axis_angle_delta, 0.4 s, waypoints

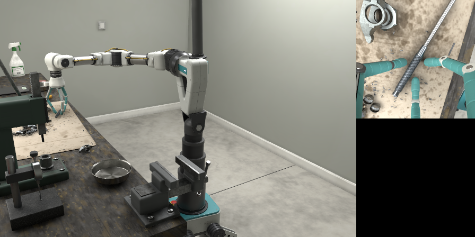R 656 -399 15, 0 0 -100, -97 25 0, 36, tips 0 -24 200, 21 12 200, -21 12 200. Base. Camera 684 1494 655, -34 -87 -35, -93 36 2

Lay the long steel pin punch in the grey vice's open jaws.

position: 0.7 2.5 -0.3; gripper: 3.7; thumb: 0.0 -0.1 -0.1; index: 0.0 0.0 -0.1; middle: 0.0 0.0 -0.1
base: 0.0 0.0 0.0
